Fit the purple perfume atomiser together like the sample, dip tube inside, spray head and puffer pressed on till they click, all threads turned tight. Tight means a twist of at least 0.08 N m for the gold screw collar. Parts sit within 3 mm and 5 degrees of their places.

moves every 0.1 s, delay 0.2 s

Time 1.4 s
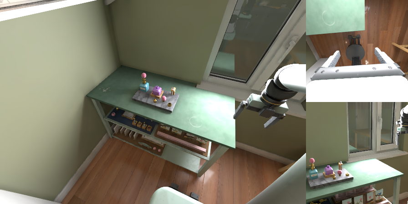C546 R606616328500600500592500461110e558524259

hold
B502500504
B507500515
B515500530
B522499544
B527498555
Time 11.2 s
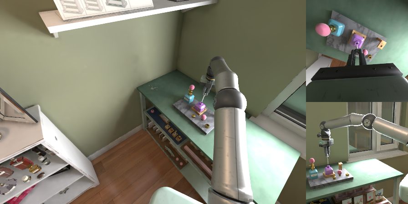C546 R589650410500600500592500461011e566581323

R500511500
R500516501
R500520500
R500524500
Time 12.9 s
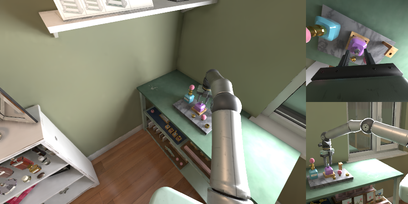C546 R589670410500600500592500461045e566588325

R500487500500495500500
R501485494500489500500
R502490484500481500500
R504500473500472500500
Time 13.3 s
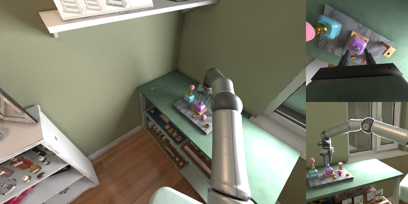C546 R589667410500600500594500466045e566587325

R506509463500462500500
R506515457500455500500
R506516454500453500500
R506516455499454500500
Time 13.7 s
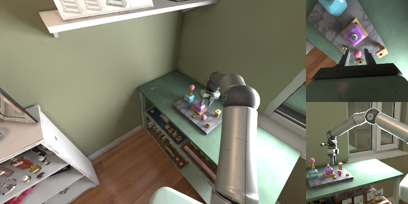C546 R591668396500600500599500514045e569573318

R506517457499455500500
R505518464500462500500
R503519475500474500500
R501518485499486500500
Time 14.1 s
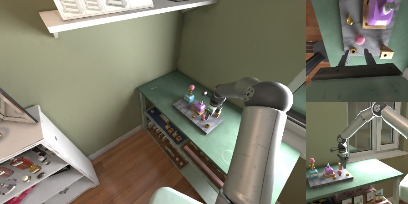C546 R594676377500600500568500573045e577562309

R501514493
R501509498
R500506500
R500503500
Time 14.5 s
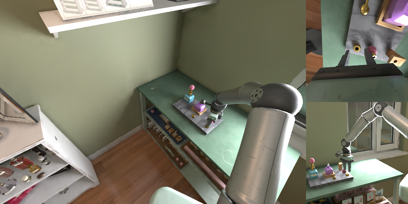C546 R595682372500600500553500585045e581562307

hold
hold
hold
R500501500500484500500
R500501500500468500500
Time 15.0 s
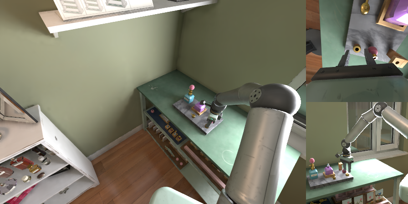C546 R595684372500600500554500584045e581563307

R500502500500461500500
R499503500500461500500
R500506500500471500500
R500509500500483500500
